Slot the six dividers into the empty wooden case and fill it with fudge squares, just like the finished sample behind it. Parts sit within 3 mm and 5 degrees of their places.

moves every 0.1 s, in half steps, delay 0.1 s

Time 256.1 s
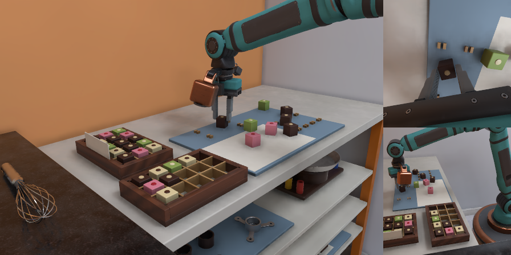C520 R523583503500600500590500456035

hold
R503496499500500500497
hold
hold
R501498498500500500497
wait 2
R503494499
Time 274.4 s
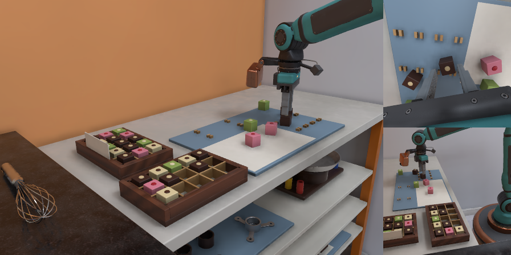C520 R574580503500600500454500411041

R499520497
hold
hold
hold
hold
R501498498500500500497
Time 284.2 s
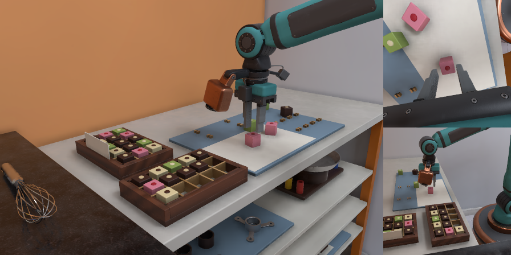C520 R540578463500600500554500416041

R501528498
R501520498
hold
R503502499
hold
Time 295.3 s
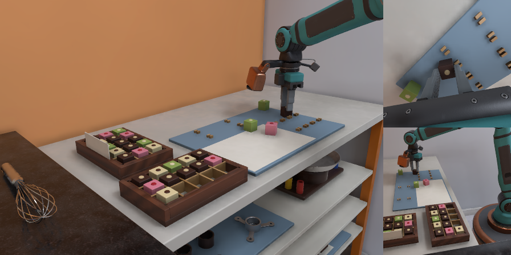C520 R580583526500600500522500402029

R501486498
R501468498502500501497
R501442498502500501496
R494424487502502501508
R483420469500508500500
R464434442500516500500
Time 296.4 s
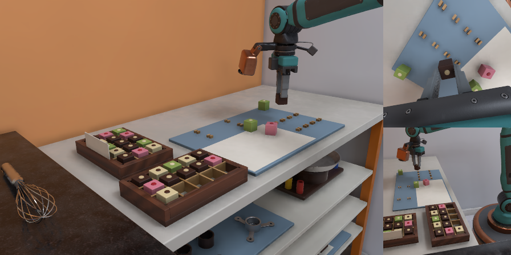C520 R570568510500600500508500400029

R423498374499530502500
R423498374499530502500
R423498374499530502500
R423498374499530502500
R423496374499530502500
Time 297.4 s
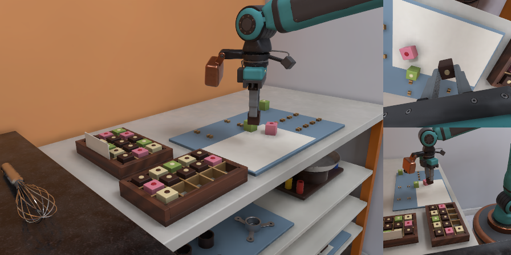C520 R539567462500600501468501405029

R423496374499530502500
R423496374499530502500
R423496374499530502500
R423498374499530502500
R423498374497530501500
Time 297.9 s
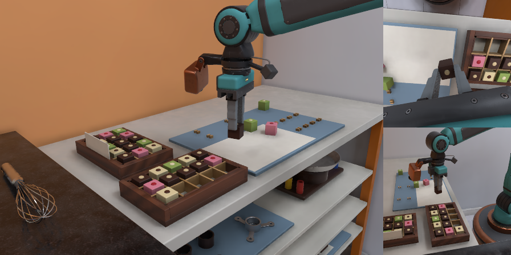C520 R524567437500600501449501414029

R423498374497530501500
R424502377497530501500
R426508380499530502500
R438518396500526500500
R453528422
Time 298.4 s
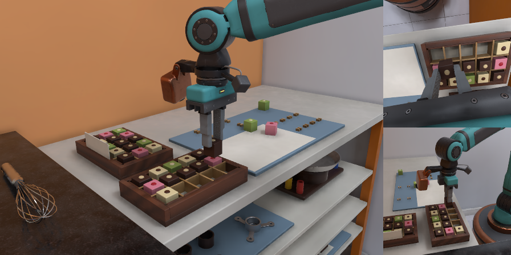C520 R508568413500600500432500426029

R471530451
R486520476499504502500
hold
hold
R501498498
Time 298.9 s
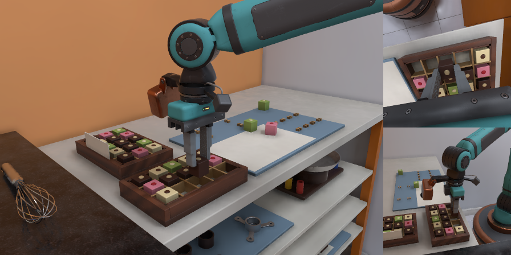C520 R502573403500600500427500432029

hold
hold
hold
hold
R504498500
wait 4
R502516501
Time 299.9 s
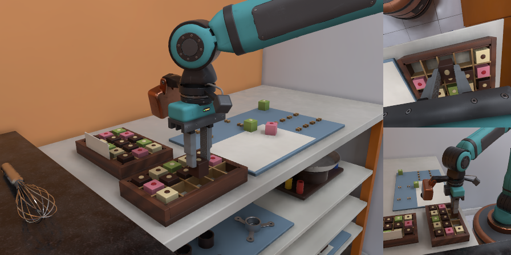C520 R502573403500600500427500432029

R502536501
R502552501
R503554499
R503538499
hold
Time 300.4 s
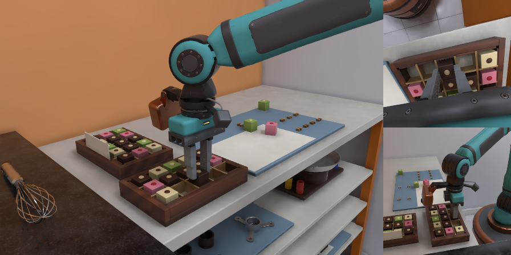C520 R502581403500600500427500432029

hold
hold
hold
R503498499500500500512
hold
hold
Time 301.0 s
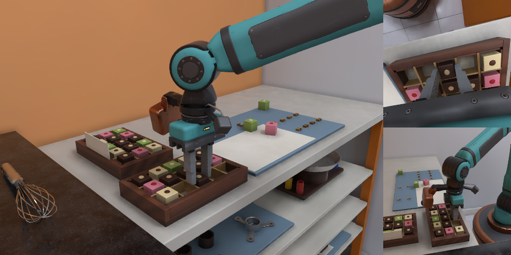C520 R502582403500600500427500432041

hold
R501494498
R501480498
R503464502
R512446519
R522440541
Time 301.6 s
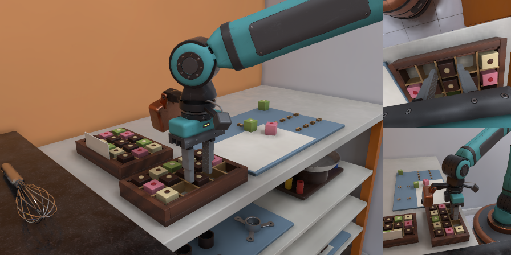C520 R502580403500600500427500432041

R537448575
R549462603
R557478621
R561488629
R564494632
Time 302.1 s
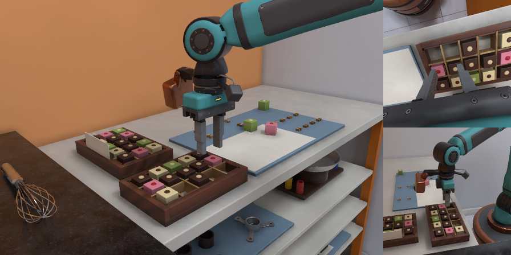C520 R509572420500600500427499432041

R564496632
R565496635
R563498634501502498500
R565498635
R565498635
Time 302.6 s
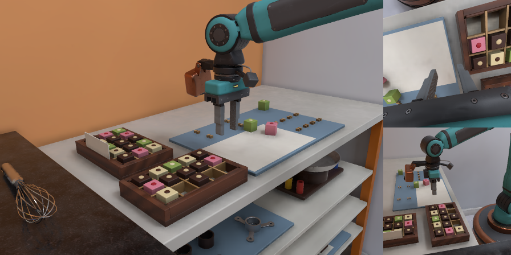C520 R521571446500600499426499432041

R566498633
R565498635
R563500634502500501500
R564500632
R563508630
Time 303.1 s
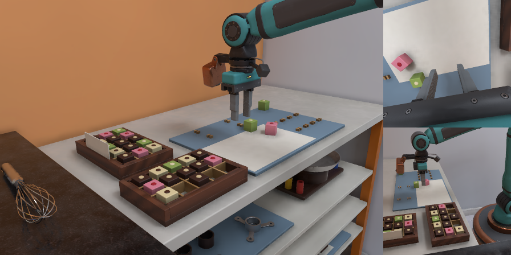C520 R534572472500600499426499433041

R558516622
R547528597
R532536568
R519528534
R510518515
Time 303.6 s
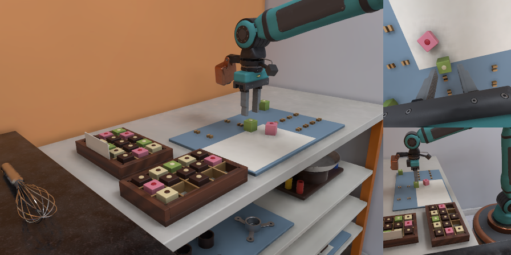C520 R543576492499600499426499433041

hold
R502500501
hold
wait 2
R501508498500502500500
R501518498
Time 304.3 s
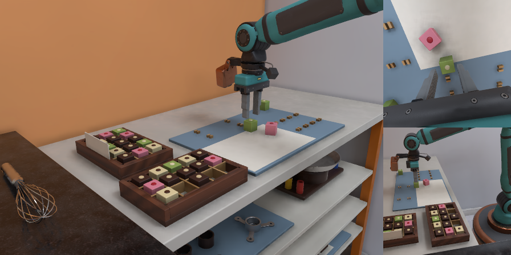C520 R544578493500600500426500433041

R501528498
R500528500
R503520499
R503510499
hold
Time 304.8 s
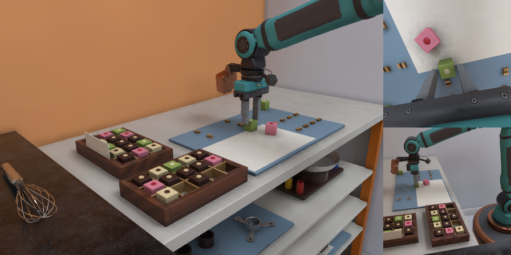C520 R544583493500600500425500433041

hold
hold
R501498498500500500497
R501498498500500500496
R501498498500500500497
hold
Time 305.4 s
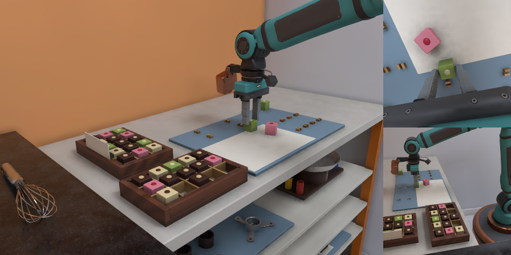C520 R544583493500600500425500433035

R503496499500500500497
hold
R503496499500500500497
R501498498
hold
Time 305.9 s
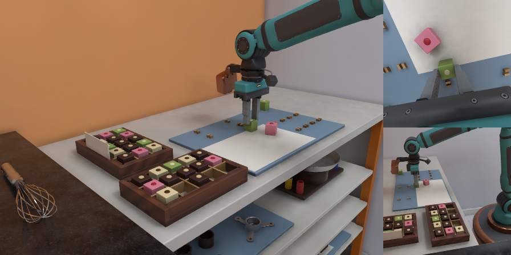C520 R544583493500600500425500433030

hold
R501494498502500501497
R501486498502500501496
R503466499500500500508
R503442499
R498424487
R490420466
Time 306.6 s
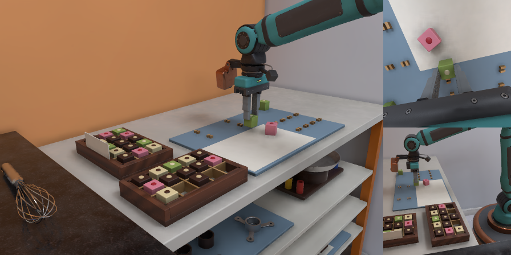C520 R544578493500600500425500433029

R479432432
R466452399
R458472374
R454486362
R453494354500498500500
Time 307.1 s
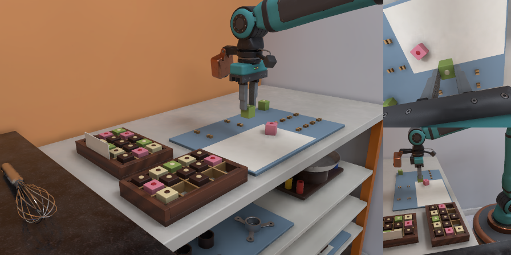C520 R538567477500600500425500433029

R453496354
R453498354
R453498354
R453498354
R453498354499498502500
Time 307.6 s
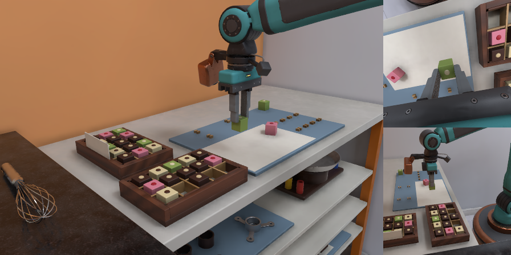C520 R528567450500600501426501433029

R455502355
R455508360
R461518377
R469530406
R482530441
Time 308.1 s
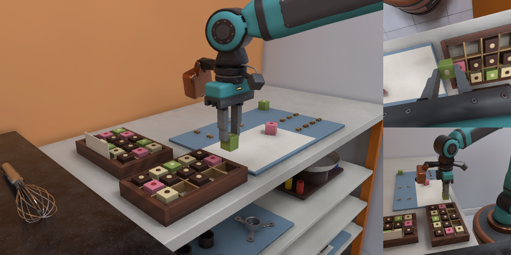C520 R519569423500600501427501432029

R491522467
hold
hold
hold
hold
R503518499
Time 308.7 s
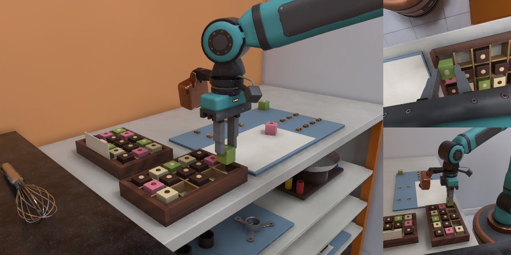C520 R517573417500600500427500432029

R503538499
R503554499
R503554499
R503540499
hold
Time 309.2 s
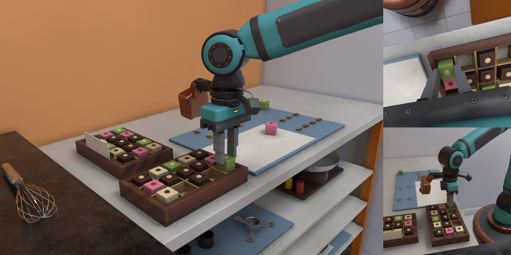C520 R517580417500600500427500432029

hold
hold
R503498499500498500500
hold
hold
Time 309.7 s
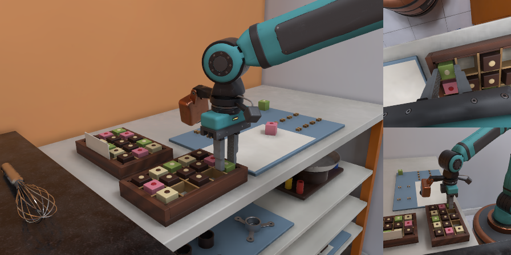C520 R517583417500600500427500432029

R503498499500500500500
R503498499500500500512
hold
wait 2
R503494499
R503482499
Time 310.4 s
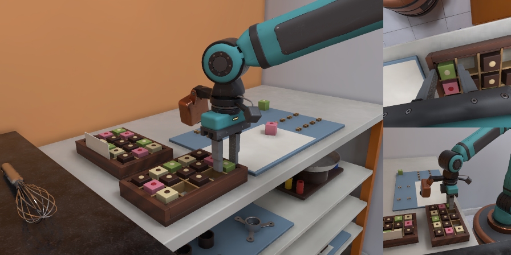C520 R517583417500600500427500432041

R503464502
R508446521
R518438545
R531446581500498500500
R542462610
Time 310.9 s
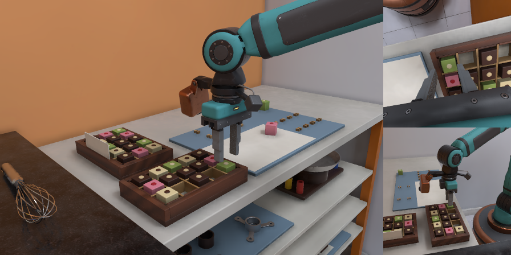C520 R518576420500600500427500432041

R549478631500496500500
R553490640
R555496643
R555498643503498499500
R555496643503496499500
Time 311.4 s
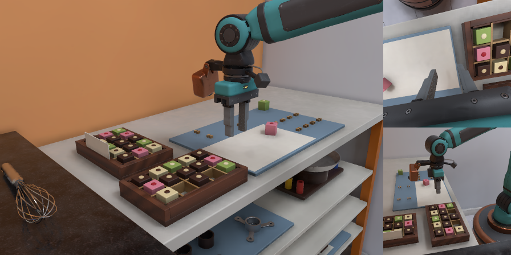C520 R527572444500600499428499430041

R555498643
R554498645
R554498645500496500500
R555498643
R555498643
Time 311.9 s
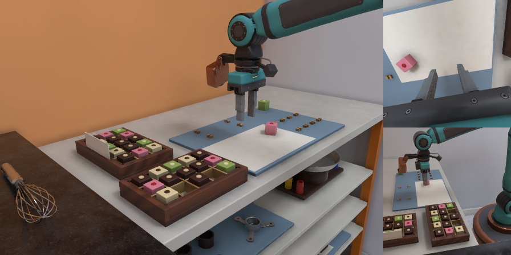C520 R537572472500600500430499429041

R555498643503498499500
R555498643503496499500
R554498645
R554498645
R552500644
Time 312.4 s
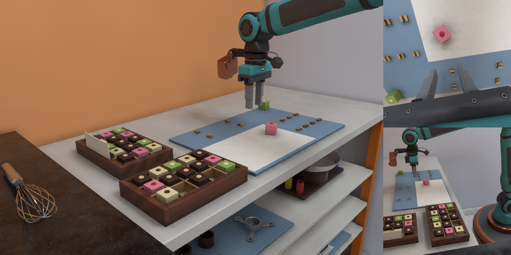C520 R548571500500600500431499427041

R553500642500496500500
R554498641
R554500641
R551506639503496499500
R549516631
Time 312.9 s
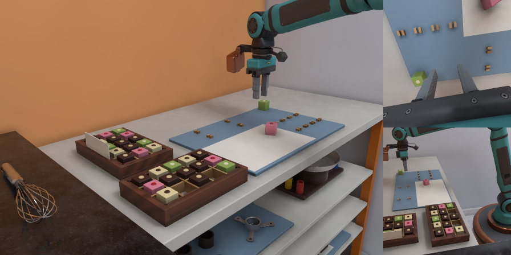C520 R558572528499600499433499426041

R539528604
R528536572
R515528537
R507516516
hold
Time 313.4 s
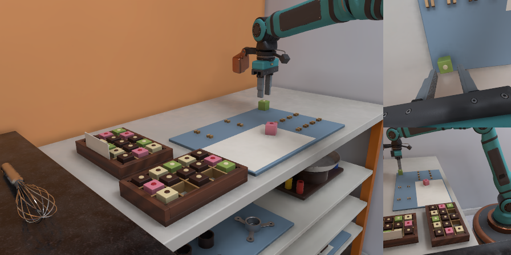C520 R565577547500600500434500425041

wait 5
R499498497
hold
hold
R499508497
R499518497
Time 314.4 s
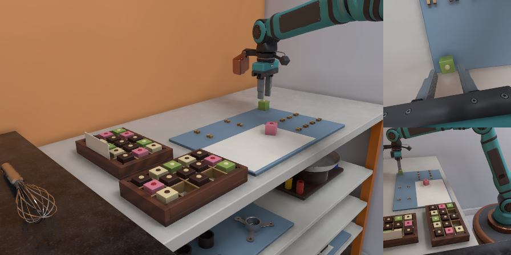C520 R565578548500600500434500425041

R499526497
R501528498
R501520498
hold
hold
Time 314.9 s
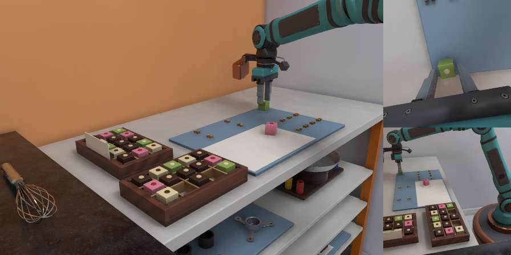C520 R565583548500600500434500425041

hold
hold
R501498498500500500497
R501498498500500500496
R501496498500500500497
hold
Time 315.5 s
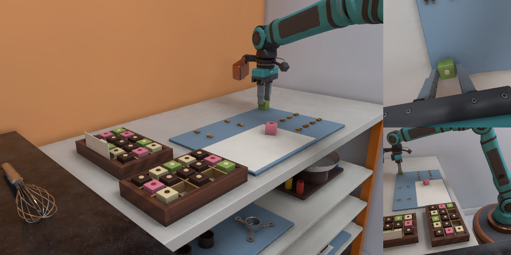C520 R565583548500600500434500425035

R499496497500500500497
hold
R499498497500500500497
R501498498
R501498498500500500497
